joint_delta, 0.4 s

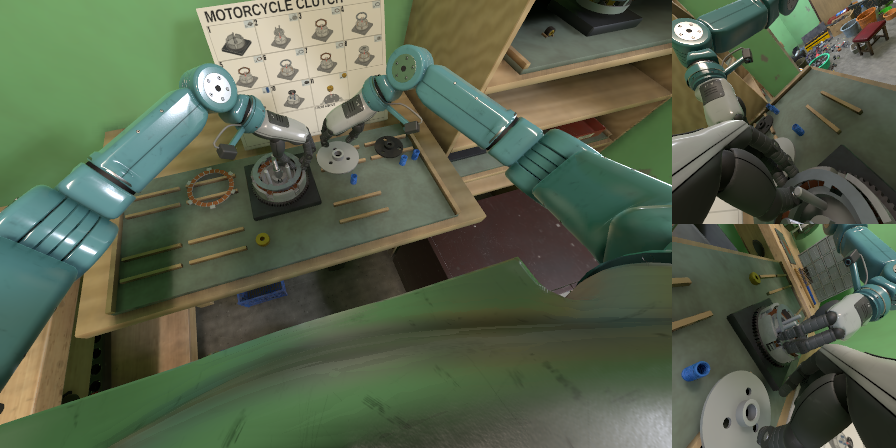R joints 52 36 -45 85 81 -64 -69, 551 -158 78, 34 6 -94, -1 100 6, 25, tips 15 19 124, 15 75 125, 6 43 74. L joints 67 8 -65 65 84 -66 -46, 510 -49 81, -1 -4 -100, 1 100 -4, 8, tips 15 -35 124, 24 -58 125, 6 -59 125. Torso joints 354. Base. Camera 113 -19 530, 44 -14 -89, -29 -96 0

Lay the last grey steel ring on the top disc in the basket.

R500500500500500500500501t500500501i500499500m500500501 L499500500500499500500504t500502500i500497500m500497500 B500500500
